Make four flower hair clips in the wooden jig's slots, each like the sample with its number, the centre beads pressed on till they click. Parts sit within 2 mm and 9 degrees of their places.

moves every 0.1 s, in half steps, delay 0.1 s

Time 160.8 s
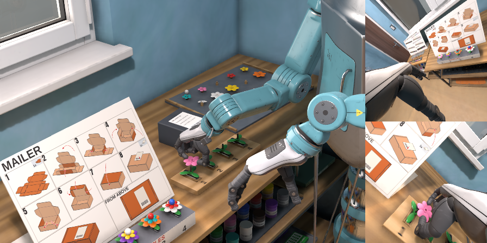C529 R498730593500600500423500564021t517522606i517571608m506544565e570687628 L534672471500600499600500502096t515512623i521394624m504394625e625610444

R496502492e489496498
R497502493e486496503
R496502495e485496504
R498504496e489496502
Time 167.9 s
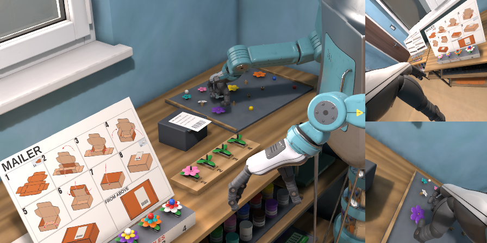C529 R521734691500600500454500589030t516516607i516578608m506544574e605680681 L534672471500600500600500502096t515512623i521394624m504394625e625610444

hold
R500500500
hold
R500504500
R498514499
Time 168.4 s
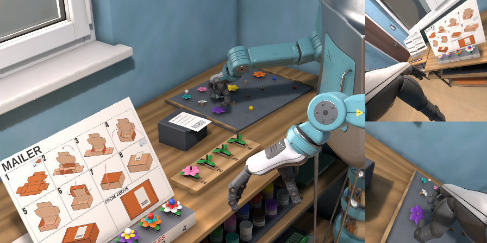C529 R521734691500600500454500589030t516516607i516578608m506544574e605680681 L534672471500600499600500502096t515512623i521394624m504394625e625610444

R498524499
R498528499
R500528500500502500500
R500526500e495502497
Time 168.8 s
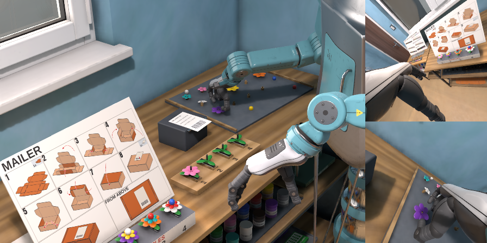C529 R521740691500600500455500589030t516516607i516578608m506544574e605681679 L534672471500600499600500502096t515512623i521394624m504394625e625610444

R500520500
R500510500
hold
hold
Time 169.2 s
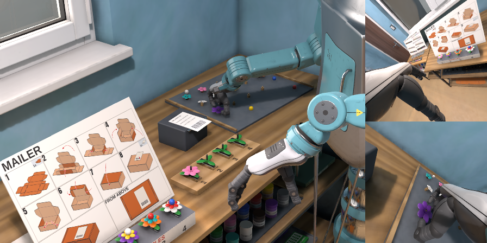C529 R521742691500600500455500589030t516516607i516578608m506544574e604681679 L534672471500600500600500502096t515512623i521394624m504394625e625610444

R500500500
Rt500501499i500499499
Rt500504499i500496500
Ri500496500
Rt501505500i501495500
Rt501504500i501495500
Ri501495500
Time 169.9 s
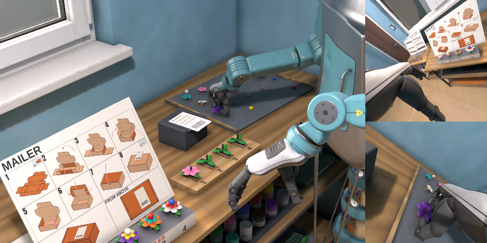C529 R521742691500600500455500589023t516521607i517573608m506544574e604681679 L534672471500600500600500502096t515512623i521394624m504394625e625610444

Rt500498500i500499500
Rt500500499i500498499m500500499
Rt500502499i500497498m500500497
Rt500502499
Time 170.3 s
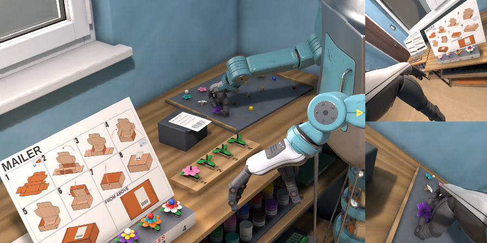C529 R521742691500600500455500589022t517521606i517571607m506544573e604681679 L534672471500600499600500502096t515512623i521394624m504394625e625610444

Rt500503499i500496499m500500497
Rt500501500i501497500m500500497
Rm500500497
hold
